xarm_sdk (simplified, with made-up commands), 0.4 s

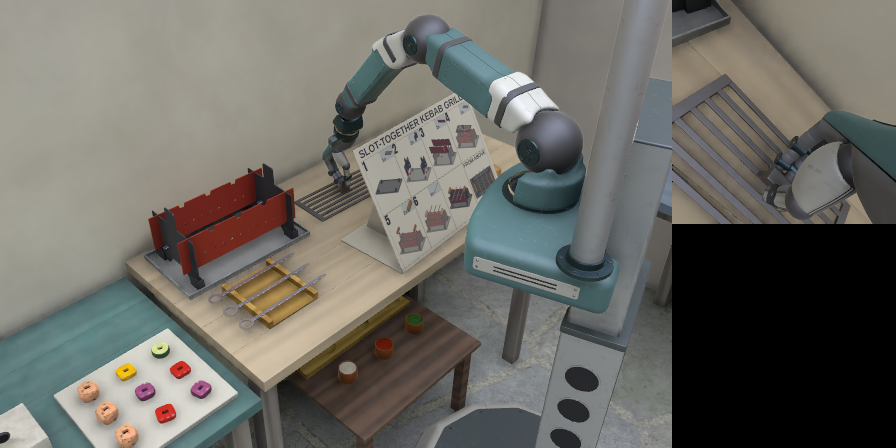R 618 -254 35, -38 8 -92, 88 -28 -39, 7, tips 15 32 124, 22 55 126, 4 55 125. Base. Camera -146 1130 1042, 40 -70 -59, -88 -48 -2
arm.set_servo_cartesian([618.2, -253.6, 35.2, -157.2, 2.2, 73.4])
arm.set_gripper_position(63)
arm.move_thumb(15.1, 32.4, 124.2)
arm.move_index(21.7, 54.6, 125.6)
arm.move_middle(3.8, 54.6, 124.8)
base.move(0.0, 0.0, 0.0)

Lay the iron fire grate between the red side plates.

arm.set_servo_cartesian([618.1, -253.3, 66.8, -156.8, 2.2, 73.5])
arm.set_gripper_position(0)
arm.move_thumb(17.9, 54.6, 115.7)
arm.move_index(19.9, 38.9, 118.7)
arm.move_middle(5.0, 48.2, 122.0)
